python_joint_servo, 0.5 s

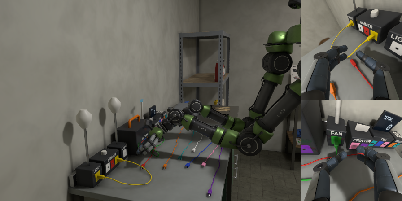R joints -7 13 106 6 -66 84, 708 -212 73, 75 -47 -46, -32 -87 38, 23, tips 0 -21 145, 12 20 147, -12 20 147. L joints -17 30 81 -25 -62 119, 766 180 74, 49 75 -44, 64 -66 -39, 21, tips 0 20 145, 12 -19 147, -12 -19 147. Torso joints 565. Base. Camera 543 1237 526, 16 -97 -20, -99 -15 -4
right.servo_j([-0.123, 0.227, 1.853, 0.108, -1.152, 1.462])
right.gripper.move(0.023)
right.move_thumb(0.000, -0.021, 0.145)
right.move_index(0.012, 0.020, 0.147)
right.move_middle(-0.012, 0.020, 0.147)
left.servo_j([-0.297, 0.515, 1.408, -0.440, -1.084, 2.069])
left.gripper.move(0.021)
left.move_thumb(0.000, 0.020, 0.145)
left.move_index(0.012, -0.019, 0.147)
left.move_middle(-0.012, -0.019, 0.147)
torso.move(0.565)
base.move(0.000, 0.000, 0.000)

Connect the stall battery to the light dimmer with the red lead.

right.servo_j([-0.039, 0.186, 1.859, 0.188, -1.119, 1.394])
right.move_middle(-0.012, 0.019, 0.147)
left.servo_j([-0.329, 0.617, 1.200, -0.674, -1.138, 2.449])
left.move_index(0.012, -0.018, 0.147)
